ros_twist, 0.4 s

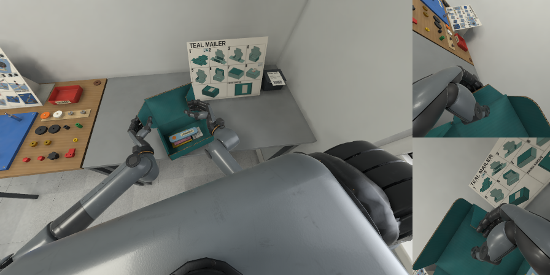R 497 -84 984, 59 81 0, 80 -58 -15, 30, tips 17 23 124, 26 70 125, 6 70 125, -15 70 121. L 510 102 977, 79 -61 4, -61 -78 18, 22, tips 17 -31 123, 26 -70 125, 6 -69 125, -14 -66 121. Base. Head -20 63. Camera 109 -22 1458, 43 -16 -89, -34 -94 0

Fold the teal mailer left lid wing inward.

right_twist: {linear: {x: 0.000, y: 0.000, z: 0.000}, angular: {x: 0.00, y: 0.00, z: 0.00}}
right_gripper: {position: 0.030}
right_thumb: {thumb_x: 0.000, thumb_y: 0.000, thumb_z: 0.000}
right_index: {index_x: 0.000, index_y: 0.000, index_z: 0.000}
right_middle: {middle_x: 0.000, middle_y: 0.000, middle_z: 0.000}
right_ring: {ring_x: 0.000, ring_y: 0.000, ring_z: 0.000}
left_twist: {linear: {x: 0.004, y: 0.003, z: -0.003}, angular: {x: 0.03, y: 0.06, z: 0.26}}
left_gripper: {position: 0.017}
left_thumb: {thumb_x: 0.000, thumb_y: -0.007, thumb_z: 0.000}
left_index: {index_x: 0.000, index_y: 0.000, index_z: 0.000}
left_middle: {middle_x: 0.000, middle_y: 0.000, middle_z: 0.000}
left_ring: {ring_x: 0.000, ring_y: 0.000, ring_z: 0.000}
cmd_vel: {linear: {x: 0.000, y: 0.000}, angular: {z: 0.000}}
head: {pan: 0.00, tilt: 0.00}
